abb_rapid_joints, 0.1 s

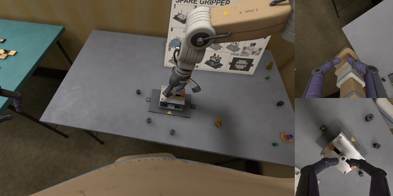R joints 95 15 -114 91 -65 3 46, 398 -148 108, 1 4 -100, -50 86 3, 23, tips 0 -20 130, 0 19 130. L joints 128 65 -128 124 -78 10 -78, 302 401 216, -1 0 -100, 72 -69 0, 16, tips 0 17 146, 0 -16 146. Torso joints 521. Base. Head -5 60. Camera 87 -4 623, 50 -4 -87, -8 -100 0
T_ROB_R: MoveAbsJ [94.5,14.7,-114.0,91.0,-64.5,2.7,46.2], vmax, fine, tool0;
T_ROB_R: g_MoveTo 22.7;
T_ROB_R: Set_thumb [0.0,-19.9,130.2];
T_ROB_R: Set_index [0.0,19.4,130.4];
T_ROB_L: MoveAbsJ [127.6,64.6,-127.8,124.2,-78.5,10.2,-78.3], vmax, fine, tool0;
T_ROB_L: g_MoveTo 16.0;
T_ROB_L: Set_thumb [0.0,16.5,145.5];
T_ROB_L: Set_index [0.0,-16.1,146.3];
Set_torso [520.9];
Set_base [0.0,0.0,0.0];
Set_head [-4.9,59.9];

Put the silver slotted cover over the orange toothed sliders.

T_ROB_R: g_MoveTo 30.9;
T_ROB_R: Set_thumb [0.0,-25.9,136.2];
T_ROB_R: Set_index [0.0,25.4,136.4];
T_ROB_L: g_MoveTo 16.1;
T_ROB_L: Set_thumb [0.0,15.7,145.4];
